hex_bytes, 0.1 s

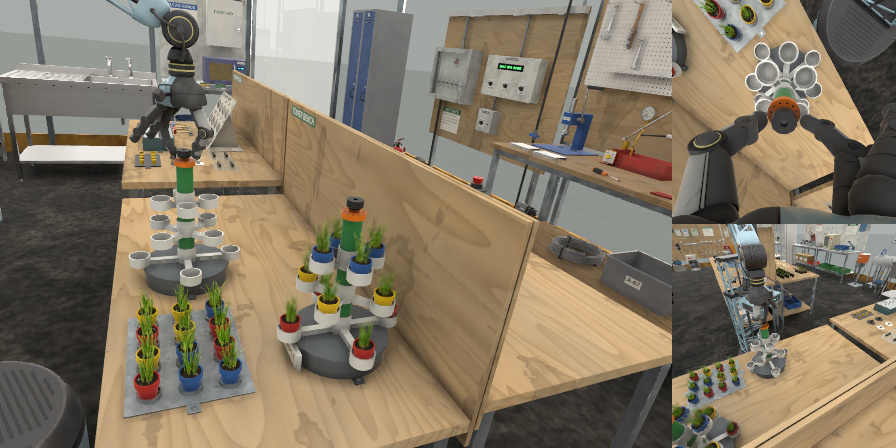R -358 280 1111, 0 100 0, -95 0 32, 44, tips 0 -35 175, 30 124 157, 0 33 178, -30 125 157. Camera 1408, 4 37 93, 99 -10 0

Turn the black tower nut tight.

800800800800800782C8F80082D8008008008008007D1800800800800
